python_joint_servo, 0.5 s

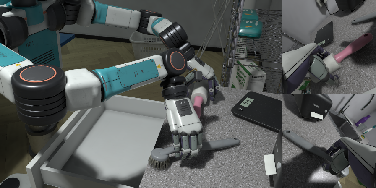R joints 90 20 -91 85 51 -99 107, 619 -74 942, 0 0 -100, 72 -69 0, 36, tips 15 22 122, 21 73 123, 4 73 123, -12 74 120, -28 76 108. L joints 69 50 -66 110 43 -84 65, 572 202 939, 0 0 -100, -98 -18 0, 73, tips 15 -3 122, 21 -92 122, 4 -92 123, -12 -92 120, -28 -92 103. Torso joints 382. Camera 758 -618 1433, -39 77 -51, 89 45 -1
right.servo_j([1.565, 0.356, -1.591, 1.492, 0.891, -1.725, 1.870])
right.gripper.move(0.036)
right.move_thumb(0.015, 0.022, 0.122)
right.move_index(0.021, 0.073, 0.123)
right.move_middle(0.004, 0.073, 0.123)
right.move_ring(-0.012, 0.074, 0.120)
right.move_little(-0.028, 0.076, 0.108)
left.servo_j([1.200, 0.872, -1.149, 1.927, 0.747, -1.462, 1.138])
left.gripper.move(0.073)
left.move_thumb(0.015, -0.003, 0.122)
left.move_index(0.021, -0.092, 0.122)
left.move_middle(0.004, -0.092, 0.123)
left.move_ring(-0.012, -0.092, 0.120)
left.move_little(-0.028, -0.092, 0.103)
torso.move(0.382)

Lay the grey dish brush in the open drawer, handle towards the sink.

right.servo_j([1.564, 0.355, -1.591, 1.490, 0.890, -1.724, 1.870])
right.gripper.move(0.019)
right.move_thumb(0.015, 0.032, 0.122)
right.move_index(0.021, 0.064, 0.123)
right.move_middle(0.004, 0.066, 0.123)
right.move_ring(-0.012, 0.065, 0.120)
right.move_little(-0.028, 0.066, 0.108)
left.servo_j([1.199, 0.873, -1.149, 1.930, 0.746, -1.462, 1.140])
left.gripper.move(0.063)
left.move_thumb(0.015, -0.008, 0.122)
left.move_index(0.021, -0.085, 0.123)
left.move_middle(0.004, -0.086, 0.123)
left.move_ring(-0.012, -0.087, 0.120)
left.move_little(-0.028, -0.088, 0.104)
